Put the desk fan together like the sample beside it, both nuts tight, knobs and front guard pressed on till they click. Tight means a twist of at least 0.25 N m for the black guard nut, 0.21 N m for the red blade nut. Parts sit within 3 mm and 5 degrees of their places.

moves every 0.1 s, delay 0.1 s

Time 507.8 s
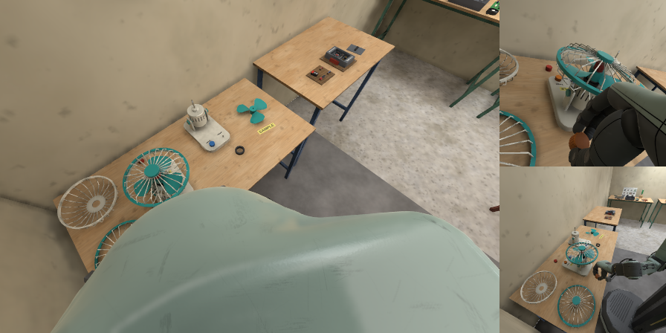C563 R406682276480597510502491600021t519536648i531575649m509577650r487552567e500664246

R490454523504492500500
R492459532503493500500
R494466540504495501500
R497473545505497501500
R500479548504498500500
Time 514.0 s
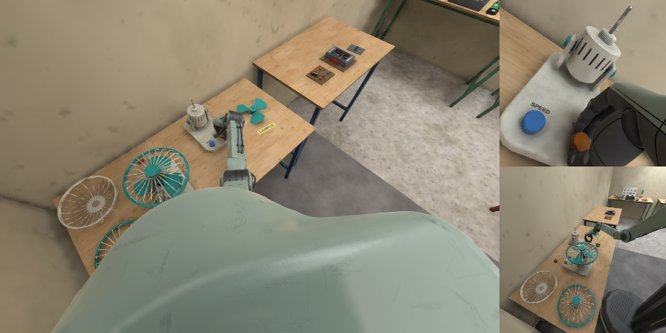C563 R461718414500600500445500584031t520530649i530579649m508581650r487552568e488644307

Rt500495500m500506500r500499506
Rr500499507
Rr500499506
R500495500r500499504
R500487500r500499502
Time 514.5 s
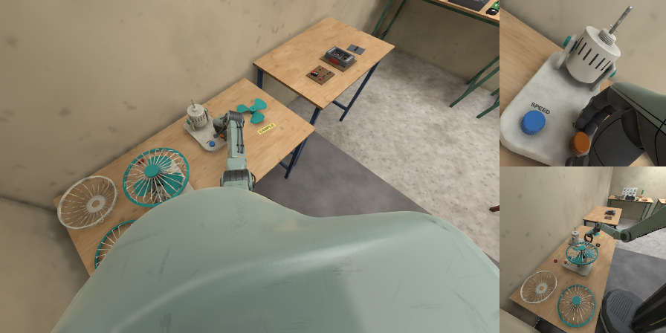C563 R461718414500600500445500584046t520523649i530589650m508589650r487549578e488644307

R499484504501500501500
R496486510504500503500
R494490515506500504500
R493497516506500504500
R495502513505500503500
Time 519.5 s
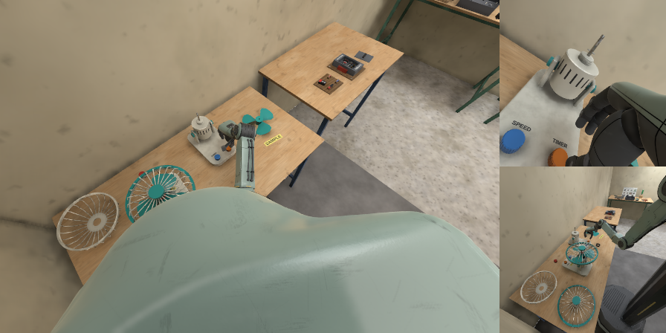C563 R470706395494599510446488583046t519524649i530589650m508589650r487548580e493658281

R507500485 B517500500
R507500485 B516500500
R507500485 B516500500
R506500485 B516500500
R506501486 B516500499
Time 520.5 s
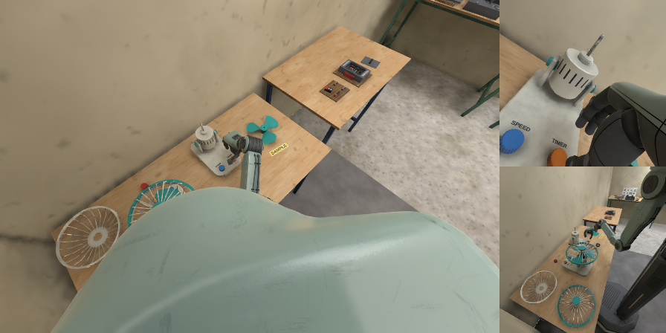C563 R477706379494599510445488583046t519524649i530589650m508589650r487548580e494662265

R505500490 B512500500
R504501490 B511500500
R504500490 B511500500
R504500491 B510500500
R503500492 B508500500
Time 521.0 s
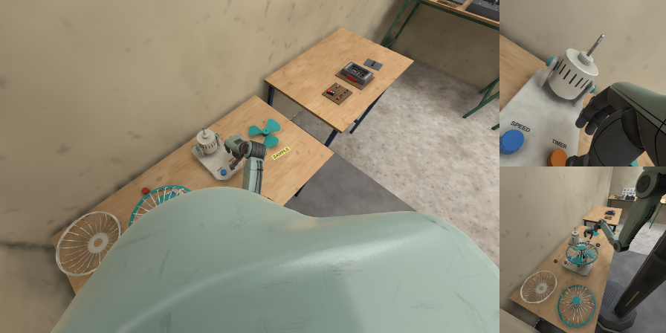C563 R479706373494599510445488583046t519524649i530589650m508589650r487548580e494663260

R503499494 B507500500
R503499494 B507500500
R502500495 B506500500
R501501496 B504500500
R501500497 B503500500
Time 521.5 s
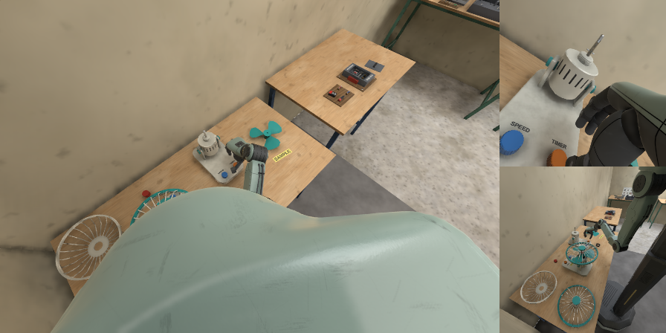C563 R481706370494599510445488583046t519524649i530589650m508589650r487548580e494664257

hold
hold
R500500500
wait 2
Rt500499500i501501500
Rt500492501i500510502m500505501r500499505
Rt500480501i499521502m499516501r499501527
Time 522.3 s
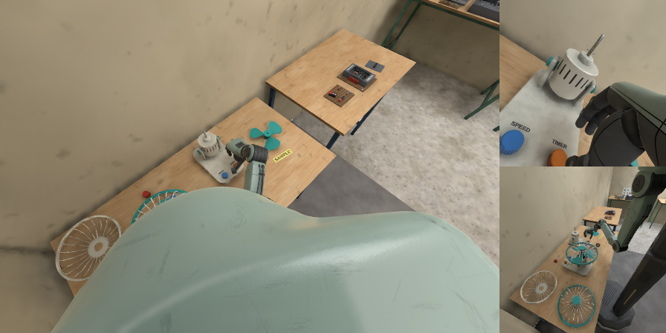C563 R481706369494599510445488583046t519524649i530589650m508589650r487548580e494664257

Rt500470499i497530499m498528501r497530558
Rt500472497i497522498m498529499r496563559
Ri498515497m498521498r498574534
Rr500544508
Rr501520498
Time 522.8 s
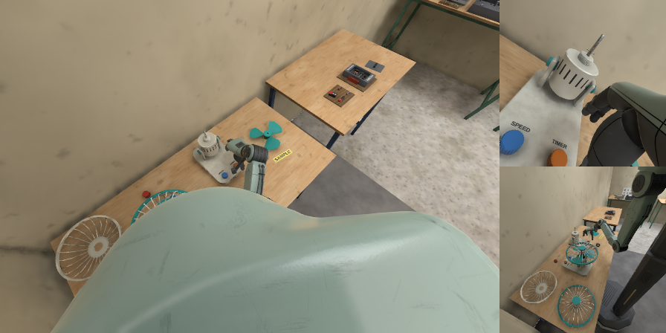C563 R481706369494599510445488583114t519490648i528623650m506622650r483604648e494664257

Rr500508499
Rr500506499
hold
hold
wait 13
R497488498500501500500t500508501i500497501m500496500r500497500
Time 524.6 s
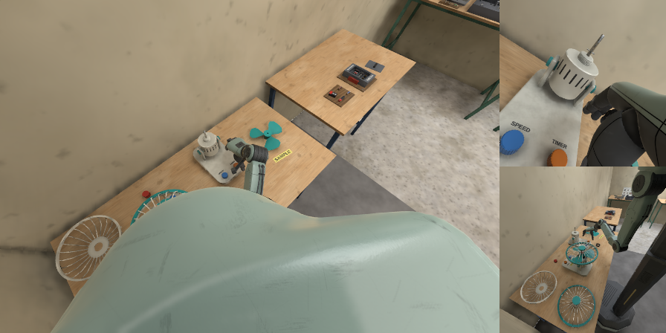C563 R481706369494599510445488583115t519487647i527625649m505626650r484626645e494664257

R492476496501502500500t500512501i500493501m500492500r500493500
R480469491503502500500t500513501i500490501m500490500r500490500
R468467486505502500500t500512500i500490499m500489500r500490500
R460470483506502501500t500511500i500491499m500489500r500490500
R455475483507501502500t500511500i500491500m500489500r500490500
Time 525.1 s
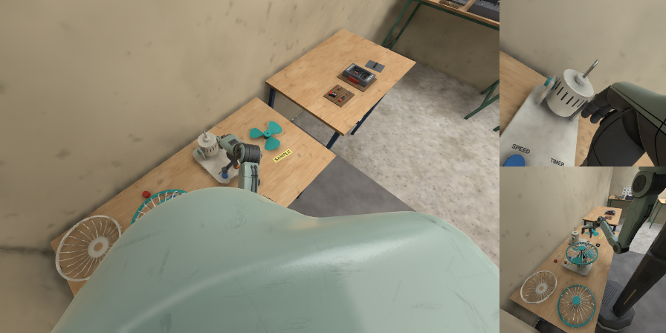C563 R472693365494599514448485584093t519502649i527614650m505615650r484616645e492664252

R453481484508501502500t500511500i500490500m500489500r500489500
R452484484507502503500t500511500i500489500m500489500r500489500
R451487482504502504500t500511500i500489500m500489500r500489500
R451489482502502505500t500509500i500489500m500489500r500489500
R451491481500502505500t500508500i500489500m500489500r500489500
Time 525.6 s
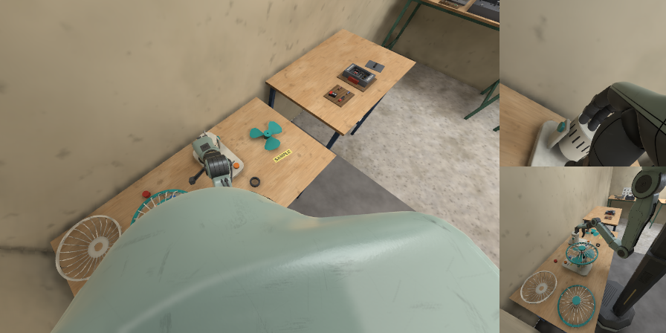C563 R446682357492596527452473584059t519519649i527598650m505597650r484599645e493664242

R451491480499503505500t500508500i500489500m500490500r500489500
R452493479499504504500t500508500i500489500m500490500r500489500
R453495477498504504500t501502500i500497500m500499500r500494500
R453496474498504505500t502518495i500489497m500494498r500495500
R454496473498505505500t501500500i500498500m500498500r500498500
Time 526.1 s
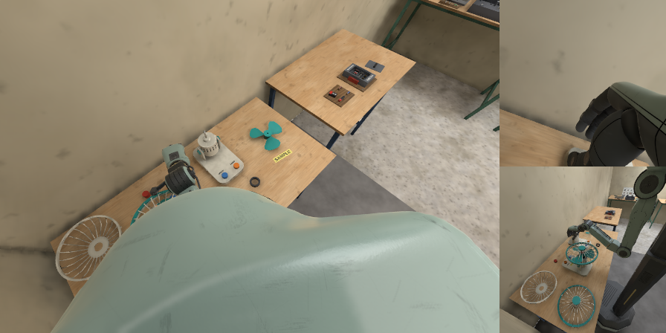C563 R419678346486595527461470587032t519531649i527582650m505582650r484582645e493664244

R456497470497505504500t500499500i500500501m500500501
R457499468497505504500t501512497i500493499m500496500
R458500467498505504500t499497501i500500501m500499500
R460501465498505504500t500503499i500496499m500498499
R461502463498506504500t499491503i500505501m500501501
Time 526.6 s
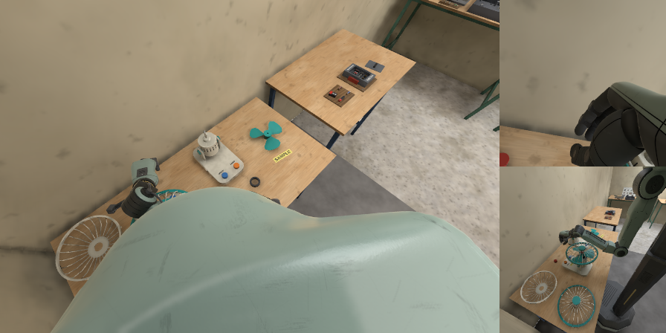C563 R394677329482595525472470591015t521542646i527574649m505579649r484580645e486664249

R462502462498506504500
R464504461498505504500
R465506460499505504500
R466507460499505504500
R466508460498505503500
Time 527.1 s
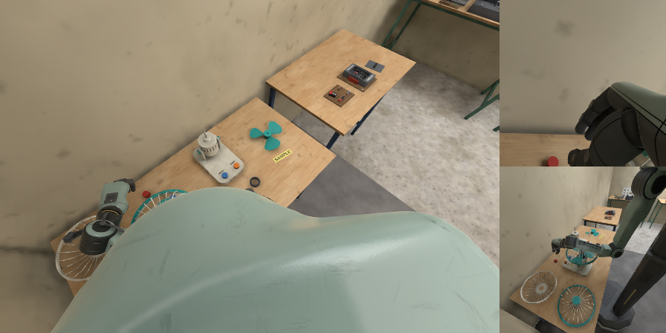C563 R373679308477594526485470594027t519533649i527579650m505580650r484580645e474663249

R465511461498505503500
R464513464497505502500
R463515472494505498500
R462517481492504494500
R464518494491503492500
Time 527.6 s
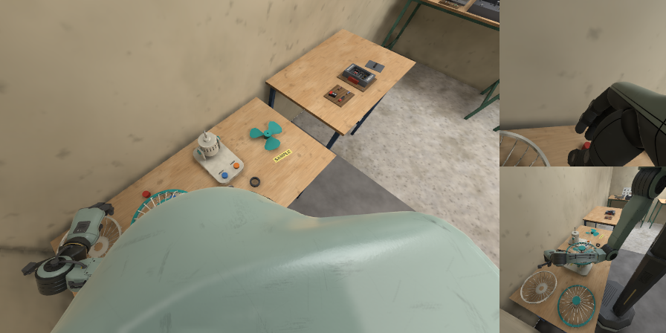C563 R352685288477594524496474597027t519533649i527579650m505580650r484580645e455657245

R469517506491502491500
R473516513491501491500
R477516518491500492500
R480516524492500494500
R482517526493500496500
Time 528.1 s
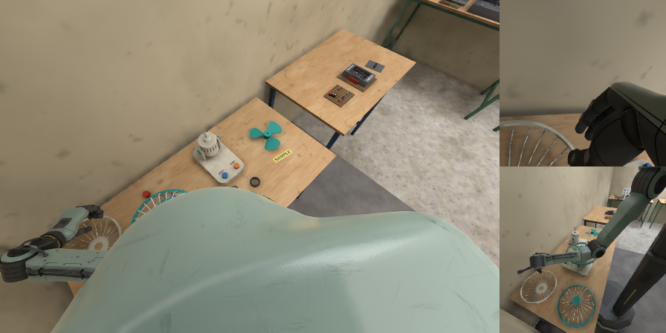C563 R336695290494599509498491600027t520533649i527579650m505580650r484580645e430643249

R486517523495500497500
R491518518497500498500
R496512510
hold
R501500501
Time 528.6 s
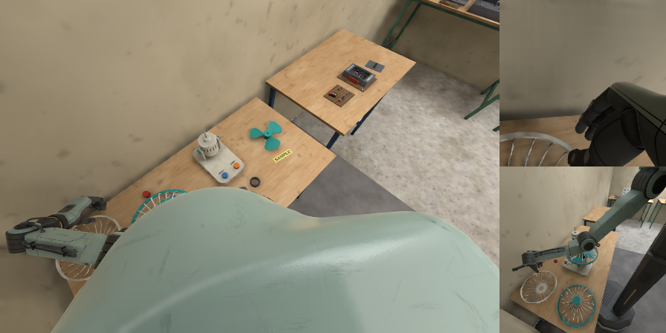C563 R330704300501600500498500600027t520533649i527579650m505580650r484580645e419632256

hold
hold
R500501500499500500500
R500503500
R501510500
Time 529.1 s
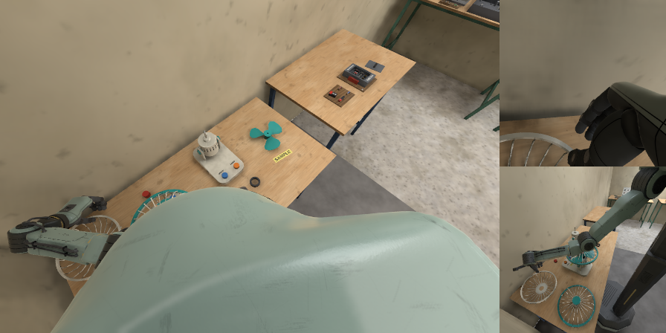C563 R330705300500600500498500600027t520533649i527579650m505580650r484580645e419632257

R501516501
R500518501
R500515500
R500512500
R500508500
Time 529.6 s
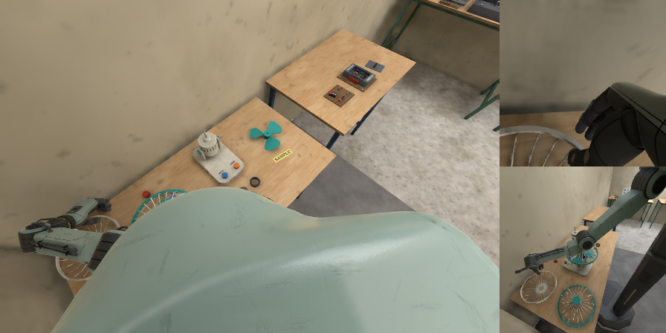C563 R330712301500600500498500600027t520533649i527579650m505580650r484580645e416629257

R500503500
hold
hold
Rt500505500i500497500m500496500r500497500
Rt500507500i500495500m500494500r500495500
Rt500507500i500495500m500494500r500495500
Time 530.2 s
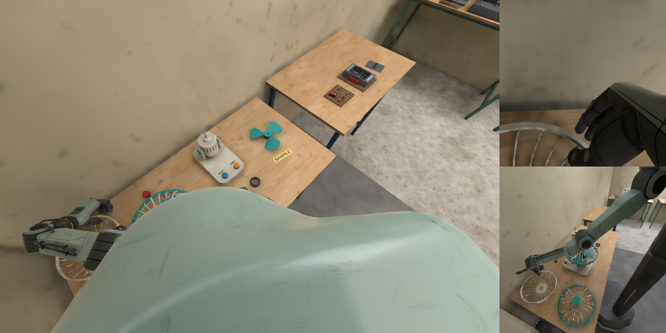C563 R330714301500600500498500600023t520535649i527578650m505578650r484578645e415628258

Rt500506500i500495500m500494500r500495500
Rt500506500i500495500m500494500r500495500
Rt500506500i500495500m500494500r500495500
Rt500506500i500494500m500494500r500495500
Rt500506500i500494500m500494500r500495500
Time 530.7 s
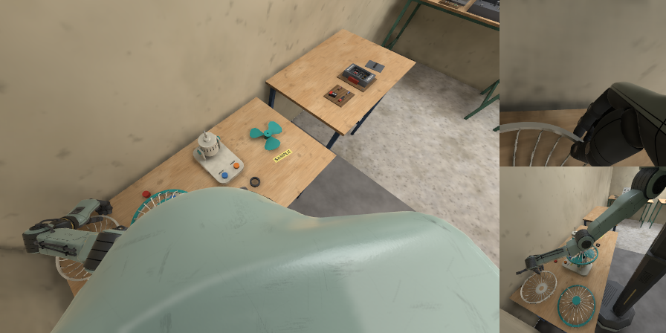C563 R330714301500600500498500600004t520545649i527570650m505568650r484570646e415628258

Rt500501499i500496500m500499499r500495500
Rt501516494i500492497m500495497r500493500
Rt504534484i499483492m501491495
Rt507548472i499474486m501486492
hold
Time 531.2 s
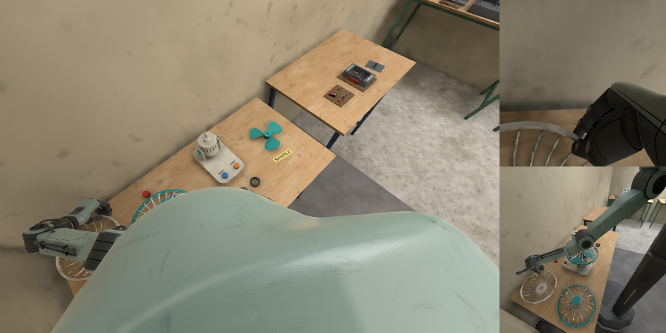C563 R330714301500600500498500600000t520548648i527567650m505566650r484562646e415628258

R500496500t507545474i499473486m501485492r501492496
R500488500i500471486
R500479500m502486493r501495498
R501471500r500498499
R501469500r500501500
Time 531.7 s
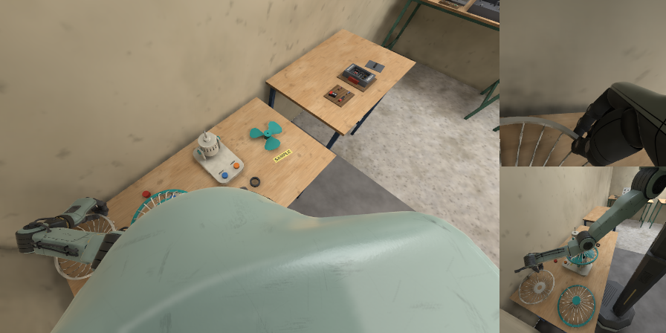C563 R330708301500600500498500600000t521549648i528568650m505564649r484557644e418631257

R500474500
R500483500
Rt505545474r500498499
hold
R500499500500500500500
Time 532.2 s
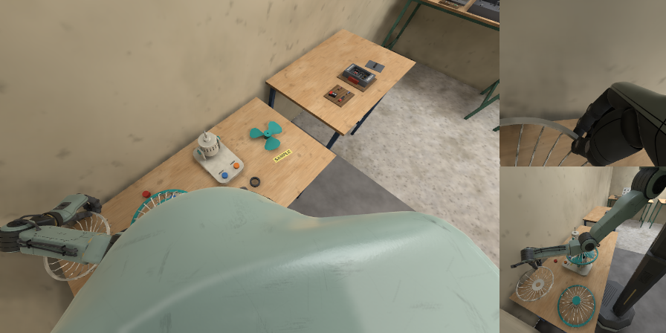C563 R330698301500600500498500600000t521549648i528568650m505564649r484558644e420634257

hold
R501495500
R503485500
R505473501500500502500
R509465502500500504500
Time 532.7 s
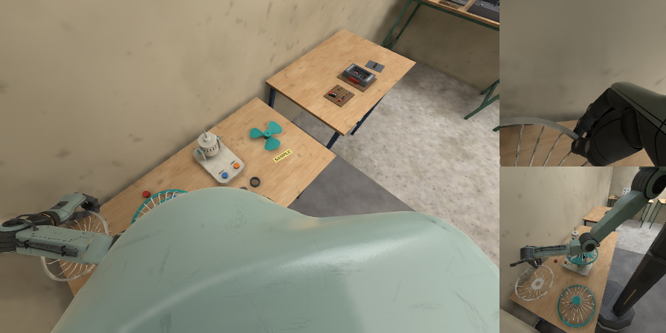C563 R331693301499600501498499600000t521549648i528567650m505564649r484558644e421634256

R513461504501501505500
R515459507502501506500
R517458511502501508500
R519457515503502509500
R522457519504502509500t504545474i498471485m501488494
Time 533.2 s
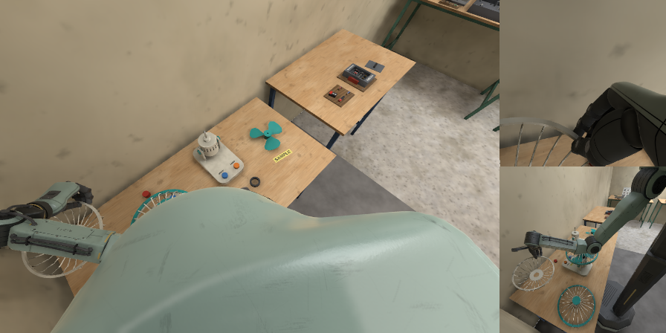C563 R338671305487599505500495600000t521549648i528567650m505564649r484558644e430642256

R524459522504502507500
R524460524504502505500
R525461527502502502500
R526463528501502499500
R528466529500502498500
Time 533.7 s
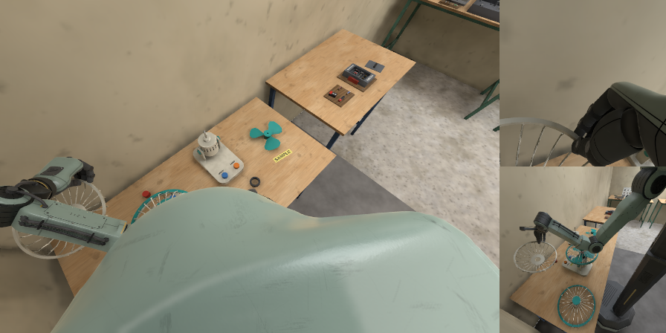C563 R352648318477597512504489599000t520549648i527567650m505564649r484558644e436646260

R530468529500502497500
R532471530501501497500
R534474531501501497500
R535477532501502498500
R536480533501501498500
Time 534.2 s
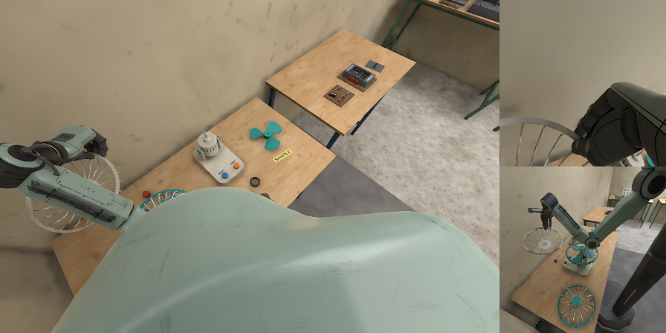C563 R370632334482597514506487599000t520549648i527567650m505564649r484558644e436644270

R537484534502501498500
R538488535502501498500
R538492535502501499500
R539495535503501499500
R539498535503501499500
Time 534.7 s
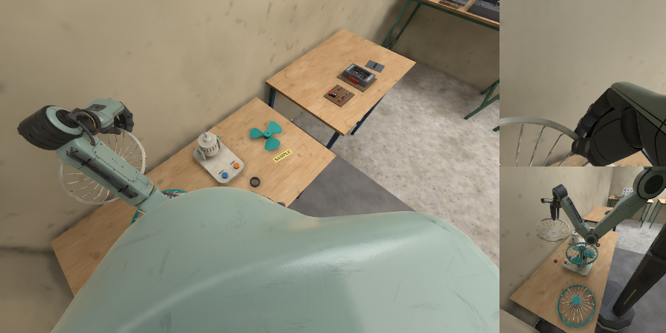C563 R391625354485597518507483598000t520549648i527567650m505564649r484558644e442644281

R538501535503501499500t503545474i499470485r501499500
R539504535504502499500
R539506535504502500500
R539506534503502500500
R540508533503502500500
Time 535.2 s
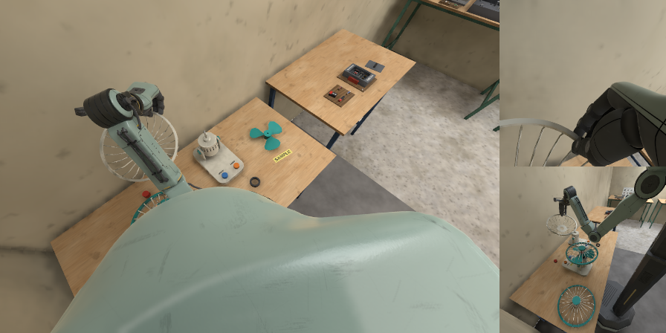C563 R413627373486596524509477597000t520549648i528567650m505565649r485559644e455647288

R539510533501502499500
R539511534498503497500
R538511535495503496500
R537512536492503495500
R536513536489503495500
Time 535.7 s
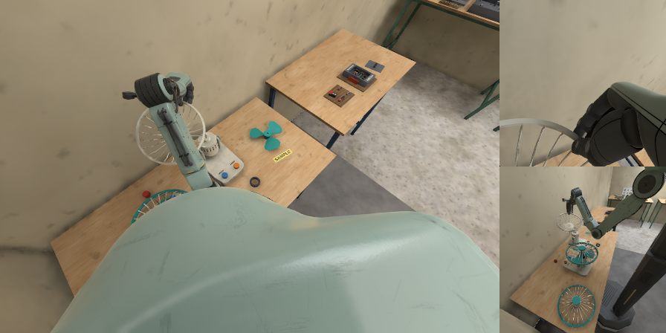C563 R435633392492597521512480597000t520549648i528567650m505565649r485559644e466647296

R536515537488503495500
R534518537489504496500
R530520537491504498500
R522521530494503499500
R513520519498502499500
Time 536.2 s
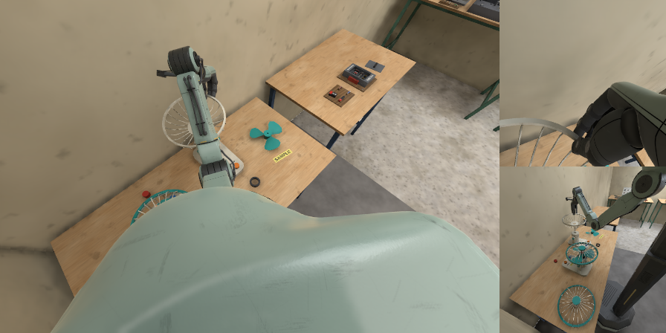C563 R454643411499600501518499598000t520549648i528567650m505565649r485559644e472637312

R505514508500501499500
R500505502
hold
hold
R500501500
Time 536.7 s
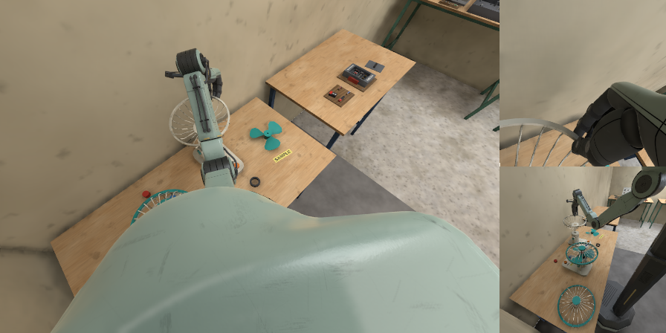C563 R456648415500600500519500598000t520549648i528567650m505565649r485559644e474636314

R500510500501500501500
R499519500503500502500
R499526499
R500527499502500501500
R500526499501500500500
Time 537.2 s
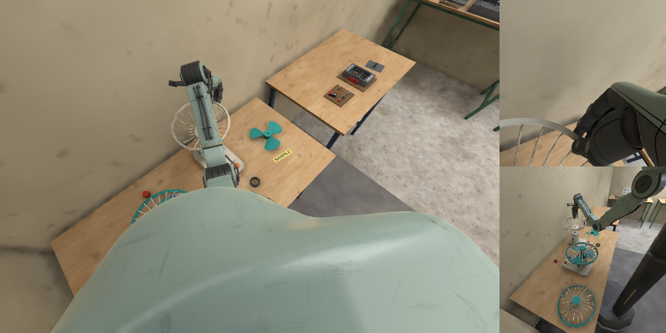C563 R456658415499600503519497598000t520549648i528567650m505565649r485559644e475640310

R500521499
R499511499501500500500
hold
R500500499
hold
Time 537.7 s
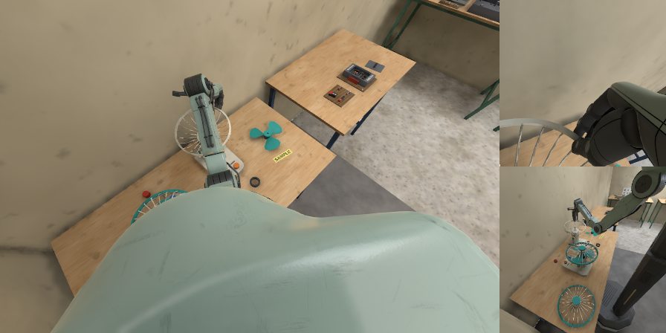C563 R456665415499600505519495598000t520549648i528567650m505565649r485559644e476644305

R500500500499500500500
R500504500
R500508501499500501500
R500509500i498470484m501488494
R501508500
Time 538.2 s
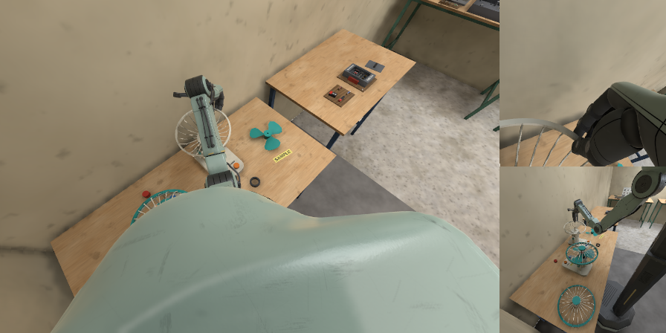C563 R456668415498600504519496598000t520549648i528567650m505565649r485559644e476644305

R501509500498500500500
R500509502497500501500
R500511504494500501500
R501513505492500501500
R502513506492500502500
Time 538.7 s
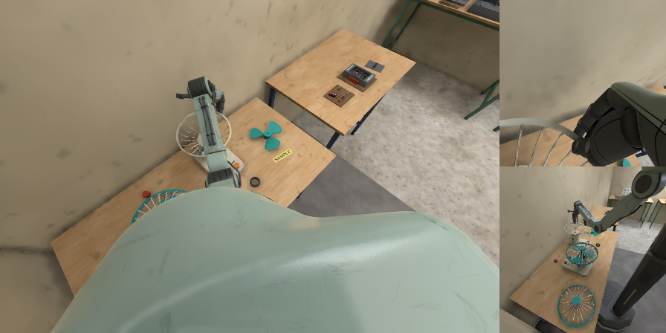C563 R456674416497600497519503598000t520549648i527567650m506565649r485559644e477643307

R501510505493500502500
R500505502495500501500
hold
R500499499500500500500
hold
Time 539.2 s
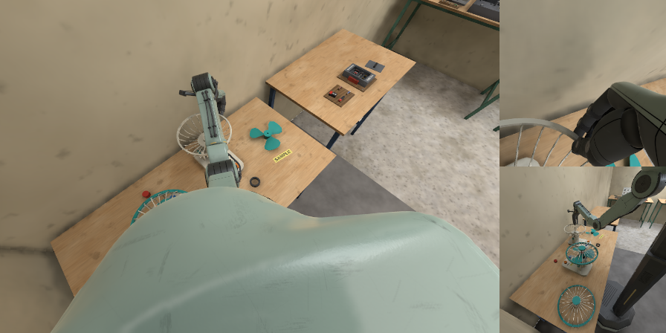C563 R456677417495599489519512598000t520549648i527567650m506565649r485559644e477638312

R500500500t502535483i499476489m500491496r500499500
Rt500513496i499492497m500497499
Rt501500500i501500500m501500500r500501500
Rt501500500i503501500m501501500
Rt500500499i501501500m500501500r500502500
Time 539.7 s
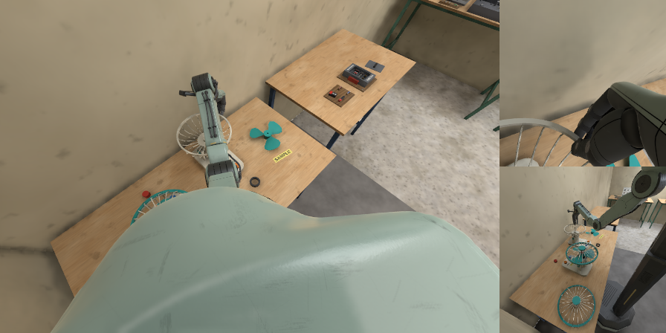C563 R456677417496599489518512598001t520546649i527568650m506565650r485559645e477638312

Rt500500499m500501499
Rt500498499i501503500m500503500r500503500
Rt500493500i501507500m500508500r500509500
Rt499488500i500510500m500510501r500514500
Rt499488500i500511500m500511500r500511500
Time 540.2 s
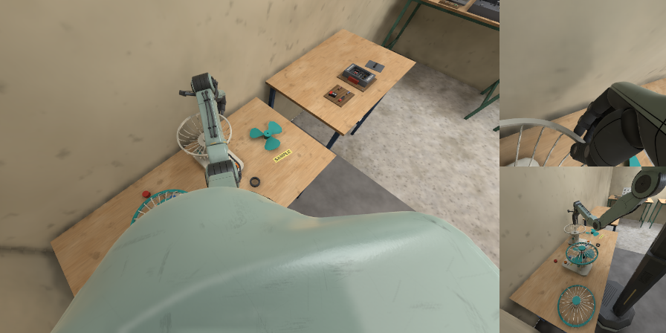C563 R456677417495599489519512598012t520541648i528574650m506571650r484566645e477638312

Rt499491500i499508500m500508500r499513501
Ri500504500
Ri499500500
Ri500499500r500502500
R500498500r500501500
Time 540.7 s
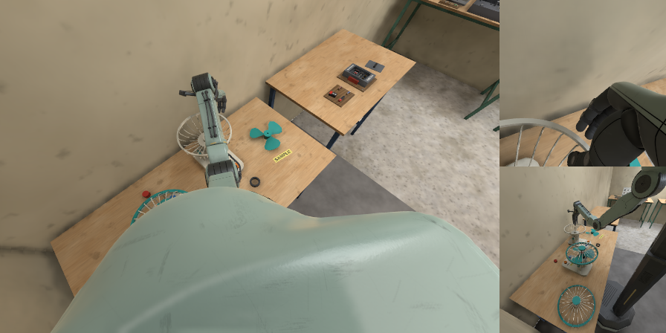C563 R456677417495599489519512598032t519530648i527582650m506581650r484581646e477638312

R500492500
R500486500
R500485500
R500486500
R500491500
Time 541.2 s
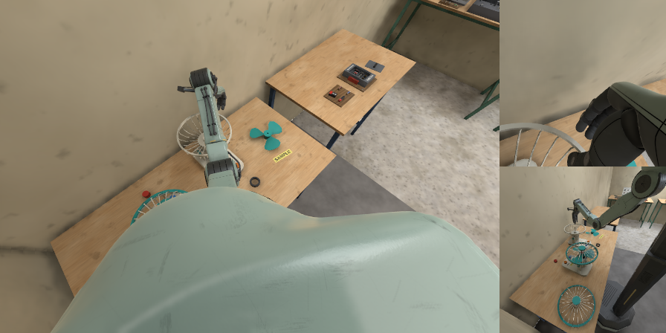C563 R456672417495599489519512598032t519530649i527582650m506581650r484582646e477637313

hold
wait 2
Rt500496501i500506502m500503501r500499499
Rt500483503i501519503m500514502r501486491
Rt500468501i503534501m501529502r502472473
Rt501464498i503534498m502536500r503469450
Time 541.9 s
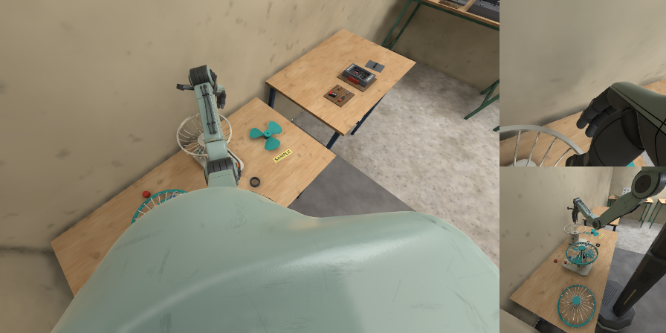C563 R456670417495599489519512598054t519520651i528595653m506590651r485573640e476637313

Rt501474496m502530498r500482446
Ri501510497r501497468
Rt500495499r501499489
Rr501500496
hold
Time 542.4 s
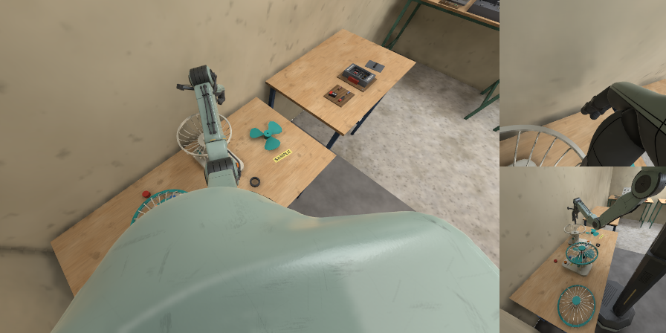C563 R456670417495599489519512598115t520487647i530622650m508626650r486548583e476637313

hold
R504490495502498500500t500506501i501500500m500498500
R510481489505495500500t500510501i500496500m500495500
R518483481508494500500t500512501i500493500m500492500
R524489474510494500500t500511500i500493499m500490500
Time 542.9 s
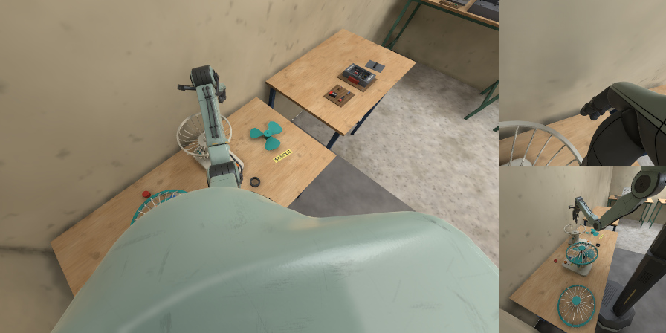C563 R459665414496600494514506599106t520495649i530617652m508622650r487548580e478639311

R527494470511494500500t500510500m500489500
R529497468513493500500t500510500i500495499m500489500
R529501465515492499500i500493500m500489500
R529504463514491498500t500506500i500490500m501489500
R530508461512489497500i500490500m501495500
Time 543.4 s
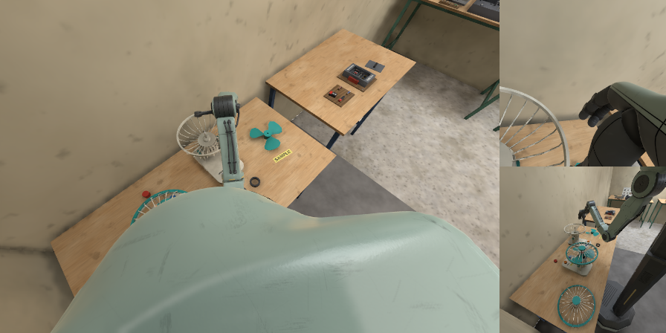C563 R474663397497598519500481598077t520509649i530607650m508605650r487548580e488656287

R531513460507487495500t499503500i500497500m500495500
R531518459503486494500t500503500i500497500m500496500
R528522459500486494500t500504500i500498500
R526526459499485494500t501520498i500489499m500490498r500500497
R524530460498485494500t500501500i500499500m500499500r499500500
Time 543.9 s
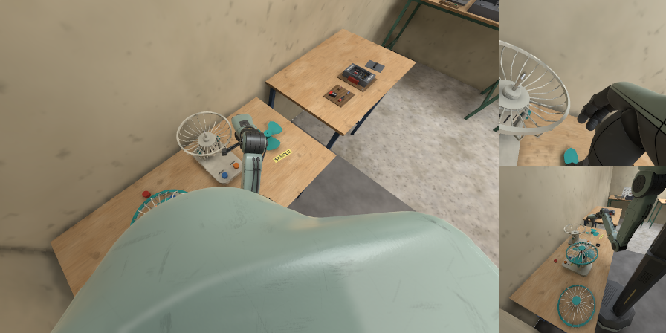C563 R490671375500596528473473592063t520515649i530598650m508597650r487548580e494664259

R521533462497485495500i500501500m500502500r500500501
R518536465494486496500
R517539468490486497500
R516541472487487498500
R514543475486488498500
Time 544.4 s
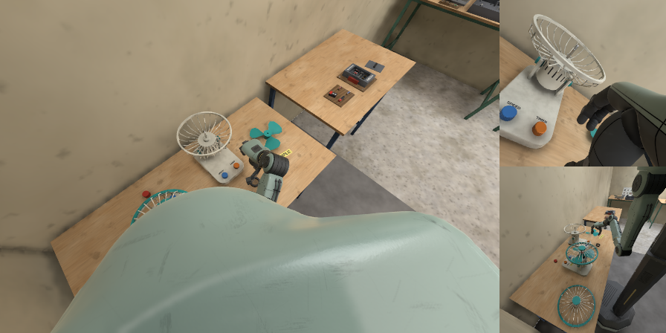C563 R501691355500598518447485583063t520515649i530597650m508597650r487548580e492664245

R511546479487488499500
R508546484489489499500
R505537491494492499500
R502526496497495500500
R501513498499498500500
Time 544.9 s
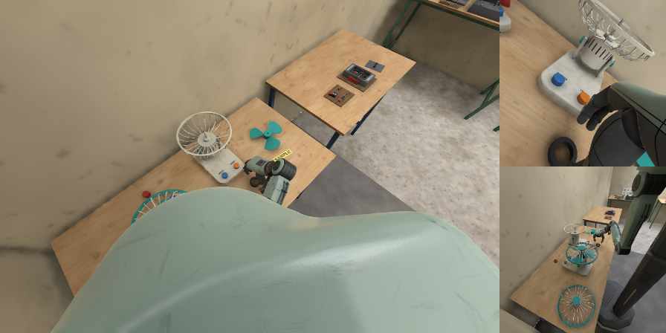C563 R505714345500600501431499573063t520515649i530597650m508597650r487548580e494664248

hold
hold
hold
R499508501
R499516501
